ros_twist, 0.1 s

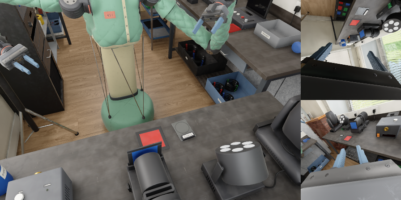R 574 -449 266, 71 65 -27, 65 -75 -11, 34. L 628 317 330, 45 -72 -52, 88 25 41, 110. Camera 1395 -175 788, -67 20 -72, 30 95 -2

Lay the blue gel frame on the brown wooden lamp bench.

right_twist: {linear: {x: -0.003, y: -0.004, z: 0.000}, angular: {x: 0.00, y: 0.00, z: 0.00}}
right_gripper: {position: 0.034}
left_twist: {linear: {x: 0.000, y: -0.005, z: 0.002}, angular: {x: 0.00, y: 0.00, z: 0.00}}
left_gripper: {position: 0.070}
